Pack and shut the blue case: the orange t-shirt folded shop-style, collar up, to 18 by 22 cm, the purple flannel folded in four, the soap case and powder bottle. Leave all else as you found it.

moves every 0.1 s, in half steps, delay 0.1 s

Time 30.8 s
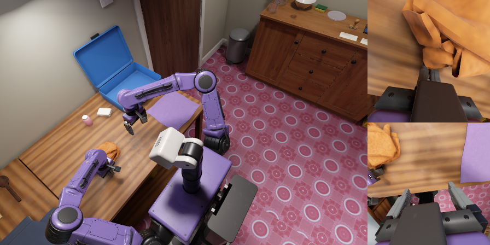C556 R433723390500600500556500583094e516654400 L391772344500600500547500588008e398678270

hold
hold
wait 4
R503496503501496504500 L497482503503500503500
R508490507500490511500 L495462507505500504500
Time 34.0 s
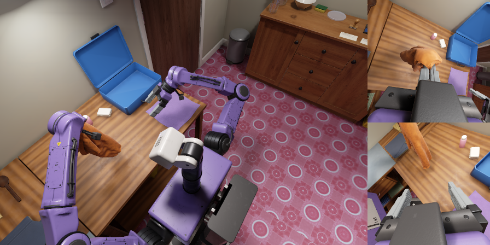C556 R451700401432565466466514593094e563702423 L387668357462577551553474580005e419652251

R515478501498480525500 L507376505522500516500
R513480500498478525500 L508376503522500516500e523486506
R513480500498478523500 L508376503522500516500e520488509
R511482500500478523500 L508376501522500516500e520488509
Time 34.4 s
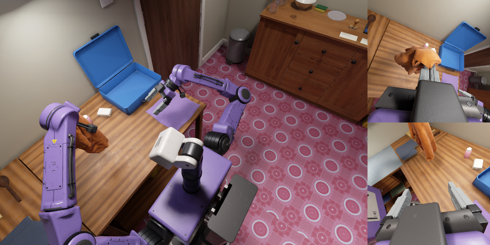C556 R453697401429555457454509588094e565706422 L388648358456567559556469577005e424649251

R511482498500478523500 L511378500522500516500e523486512
R510482497498480523500 L511380498522500516500e525486513
R510484497499482521500 L511394498520500515500e523488514
R507488498498486516500 L510414497517500512500
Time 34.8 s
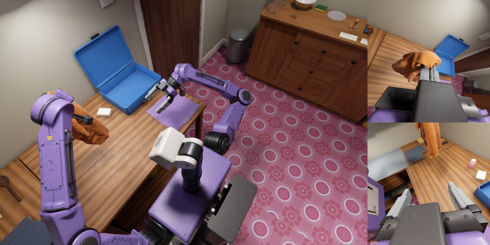C556 R455694400428546449444503583094e567709421 L389630358451556566558465573005e427647253

L505446498
R501498498
hold
hold
